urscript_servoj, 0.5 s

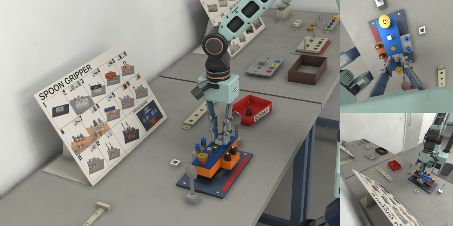R joints -11 14 -7 123 2 44 105, 412 28 100, 0 0 -100, 98 -22 0, 23. Torso joints 294. Base. Camera 122 1139 814, 32 -82 -48, -94 -32 -8
servoj([-0.1892, 0.2401, -0.1265, 2.1423, 0.0405, 0.7653, 1.8279])
rq_move(212)
set_torso([0.294])
set_base([0.000, 0.000, 0.0000])

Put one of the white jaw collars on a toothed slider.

servoj([-0.1881, 0.2455, -0.1259, 2.1469, 0.0429, 0.7536, 1.8253])
rq_move(173)
